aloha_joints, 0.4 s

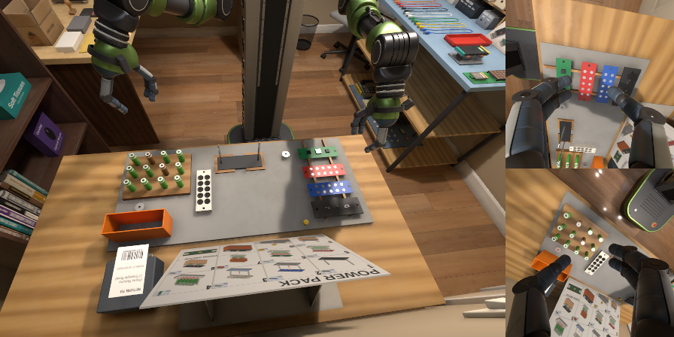R joints 33 3 115 -13 -80 -162, 447 -484 286, 0 0 -100, -60 80 0, 56, tips 0 -37 145, 12 36 147, -12 36 147. L joints -12 8 92 -9 -61 -166, 577 127 188, 0 0 -100, 100 0 0, 52, tips 0 35 146, 12 -34 146, -12 -34 146. Torso joints 816. Base. Camera 949 -284 688, -53 12 -84, 17 98 3
[-0.217, 0.134, 1.609, -0.162, -1.057, -2.890, 0.41, 0.000, 0.035, 0.146, 0.012, -0.034, 0.146, -0.012, -0.034, 0.146, 0.572, 0.056, 1.999, -0.225, -1.388, -2.824, 0.44, 0.000, -0.037, 0.145, 0.012, 0.036, 0.147, -0.012, 0.036, 0.147, 0.816, 0.000, 0.000, 0.000]

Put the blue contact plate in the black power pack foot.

[-0.213, 0.121, 1.629, -0.158, -1.059, -2.895, 0.41, 0.000, 0.035, 0.145, 0.012, -0.034, 0.146, -0.012, -0.034, 0.146, 0.571, 0.045, 2.018, -0.225, -1.393, -2.824, 0.45, 0.000, -0.037, 0.145, 0.012, 0.036, 0.146, -0.012, 0.036, 0.146, 0.816, 0.056, -0.037, -0.050]
